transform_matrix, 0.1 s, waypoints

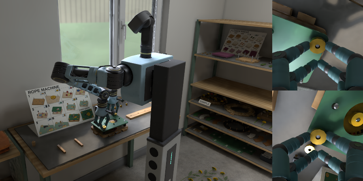R 367 -81 78, 0 0 -100, -27 96 0, 23, tips 18 -19 131, 19 21 131, -19 6 127, -19 -6 127. L 290 107 80, 4 2 -100, -17 99 1, 23, tips 18 19 131, 19 -20 131, -19 -6 126, -19 6 127. Base. Camera -686 1075 820, 56 -76 -34, -79 -61 4
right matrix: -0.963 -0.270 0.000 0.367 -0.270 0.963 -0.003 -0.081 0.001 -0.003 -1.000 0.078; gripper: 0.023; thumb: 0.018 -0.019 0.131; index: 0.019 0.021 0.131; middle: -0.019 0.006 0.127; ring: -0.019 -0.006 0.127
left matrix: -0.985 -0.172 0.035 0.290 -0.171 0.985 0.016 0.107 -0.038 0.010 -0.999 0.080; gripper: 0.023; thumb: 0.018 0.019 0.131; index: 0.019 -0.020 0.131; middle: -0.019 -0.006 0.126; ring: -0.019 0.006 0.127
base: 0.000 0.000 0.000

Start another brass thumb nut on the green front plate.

right matrix: -0.877 -0.480 0.000 0.365 -0.480 0.877 -0.003 -0.077 0.002 -0.002 -1.000 0.080; gripper: 0.029; thumb: 0.018 -0.023 0.131; index: 0.019 0.025 0.131; middle: -0.019 0.010 0.127; ring: -0.019 -0.010 0.127
left matrix: -0.921 -0.389 0.030 0.288 -0.388 0.921 0.024 0.111 -0.037 0.011 -0.999 0.080; gripper: 0.029; thumb: 0.018 0.023 0.131; index: 0.019 -0.024 0.131; middle: -0.019 -0.010 0.126; ring: -0.019 0.010 0.127
